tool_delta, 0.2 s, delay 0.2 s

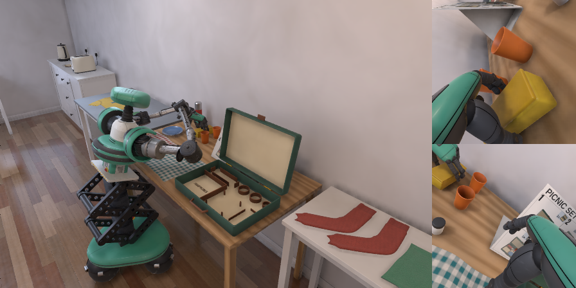R -137 771 1648, 1 100 1, 77 -1 64, 96, tips 15 -12 123, 24 105 124, 6 106 125, -10 40 66, -21 39 60. L -105 932 2007, 41 91 10, -59 18 79, 82, tips 15 1 124, 24 -96 126, 6 -95 125, -10 -40 66, -21 -39 60. Base. Camera 973, 0 47 88, 100 1 0

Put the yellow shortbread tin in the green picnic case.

R500500500t500500500m499500500r500500500l500500500 L500500499500500500479t500488500i500511500m500512500r500500500l501500499 B500500500
